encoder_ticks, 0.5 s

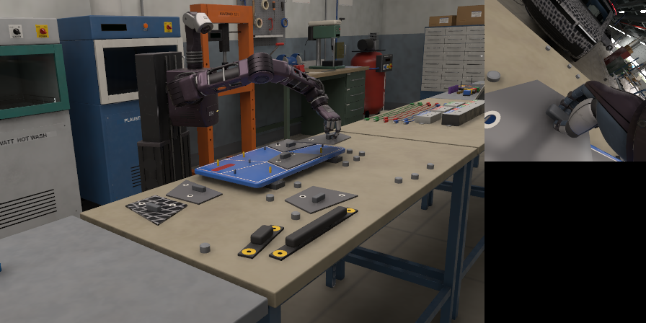R joints 108 2 -120 76 78 -75 107, 593 25 104, 0 -1 -100, 87 -50 0, 13, tips 13 22 104, 20 48 105, 5 48 105, -9 35 47, -18 35 43. Torso joints 627. Base. Camera 858 -1666 468, -34 90 -26, 94 34 -3
3276,2068,682,2910,2933,1196,3261,13,13,22,104,20,48,105,5,48,105,-9,35,47,-18,35,43,627,0,0,2048

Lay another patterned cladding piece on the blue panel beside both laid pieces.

3274,2067,682,2904,2934,1197,3257,0,14,36,100,19,40,102,4,40,101,-9,35,47,-18,35,43,627,-120,-91,2104
